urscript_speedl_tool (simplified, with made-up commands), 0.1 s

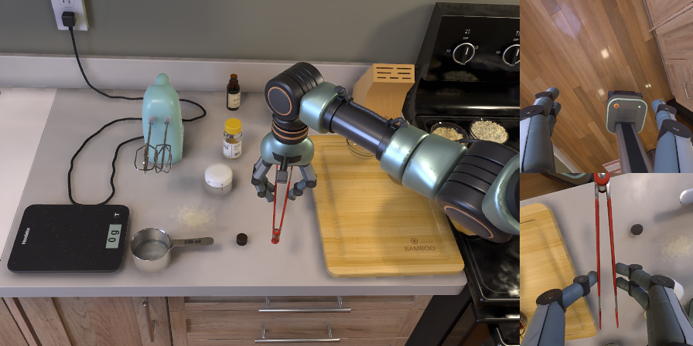R 87 748 652, 1 100 0, -99 1 11, 22, tips 0 -19 144, 12 19 146, -12 20 146. L -313 718 14, 0 100 0, 47 0 88, 126, tips 0 75 145, 12 -74 147, -12 -74 147. Camera 832, 5 73 68, 100 -6 0

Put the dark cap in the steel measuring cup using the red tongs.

right: speedl(in_tool([0.150, 0.051, -0.045, 0.01, 0.28, -0.13]), a=5)
right: rq_move(241)
right: set_thumb([0.000, 0.000, 0.000])
right: set_index([0.000, 0.000, 0.000])
right: set_middle([0.000, 0.000, 0.000])
left: speedl(in_tool([0.000, 0.000, 0.000, 0.00, 0.00, 0.00]), a=5)
left: rq_move(0)
left: set_thumb([0.000, 0.000, 0.000])
left: set_index([0.000, 0.000, 0.000])
left: set_middle([0.000, 0.000, 0.000])
